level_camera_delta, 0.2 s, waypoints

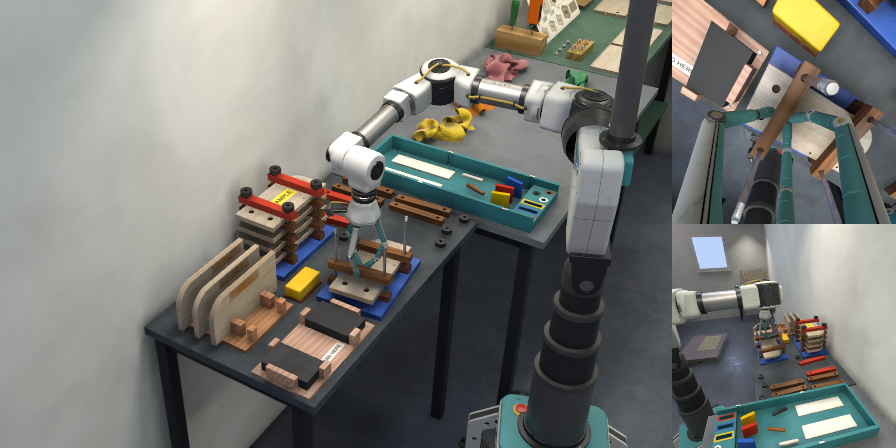R 62 1348 1747, -2 100 -5, 44 5 89, 17, tips 0 -22 199, 6 10 196, -6 10 196. Base. Camera 1437, 0 57 82, 100 0 0

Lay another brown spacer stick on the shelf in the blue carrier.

R500519500500500500501t500499500i501501500m499501500 B500500500
